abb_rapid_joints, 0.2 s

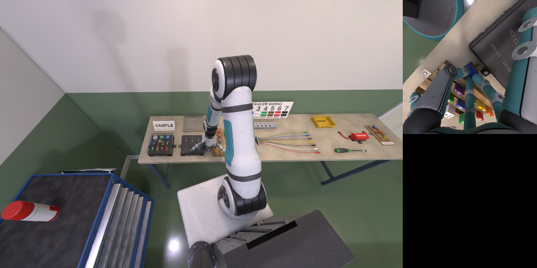R joints 7 35 128 0 16 17, 447 -44 892, 1 0 -100, 92 -40 1, 11, tips 0 -14 147, 113 -36 129, 8 11 146, -8 10 146, -113 -36 129. Torso joints 787. Base. Camera 11 163 1723, 55 -19 -81, -33 -94 0
MoveAbsJ [6.6,35.0,128.5,0.0,16.1,16.7], vmax, fine, tool0;
g_MoveTo 10.6;
Set_thumb [0.0,-13.7,146.7];
Set_index [113.2,-36.5,128.8];
Set_middle [8.0,10.8,146.1];
Set_ring [-7.6,10.3,146.1];
Set_little [-113.2,-36.5,128.8];
Set_torso [786.8];
Set_base [0.0,0.0,0.0];

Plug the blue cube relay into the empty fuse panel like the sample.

MoveAbsJ [5.6,34.1,131.0,0.3,15.0,15.5], vmax, fine, tool0;
g_MoveTo 11.9;
Set_thumb [0.0,-14.4,147.1];
Set_index [113.5,-37.0,128.5];
Set_middle [7.7,10.6,146.2];
Set_ring [-7.6,10.9,146.4];
Set_little [-113.5,-37.0,128.5];
